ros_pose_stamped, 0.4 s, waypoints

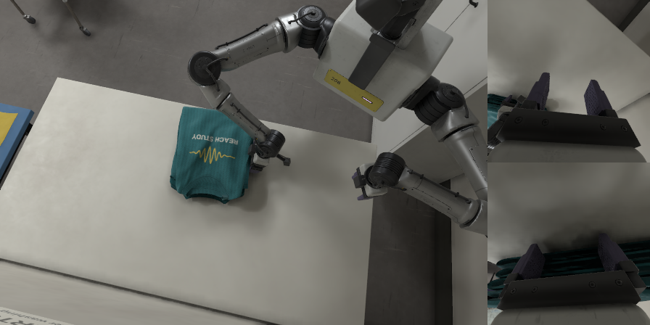R 406 -157 21, 13 -24 -96, 88 48 0, 92. L 332 204 200, 0 0 -100, 71 70 0, 60. Base. Camera 787 30 1138, -29 -18 -94, -60 80 3
right_pose: {position: {x: 0.4056, y: -0.1572, z: 0.0213}, orientation: {x: 0.503, y: 0.853, z: -0.073, w: 0.120}}
right_gripper: {position: 0.0917}
left_pose: {position: {x: 0.3324, y: 0.2044, z: 0.2000}, orientation: {x: 0.386, y: 0.923, z: 0.001, w: 0.000}}
left_gripper: {position: 0.0603}
base: {forward: 0.0000, left: 0.0000, turn_left: 0.000}

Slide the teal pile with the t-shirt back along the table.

right_pose: {position: {x: 0.4194, y: -0.1829, z: 0.0213}, orientation: {x: 0.503, y: 0.853, z: -0.072, w: 0.121}}
left_pose: {position: {x: 0.3325, y: 0.2039, z: 0.2000}, orientation: {x: 0.386, y: 0.923, z: 0.001, w: 0.000}}
base: {forward: 0.0000, left: 0.0002, turn_left: 0.000}
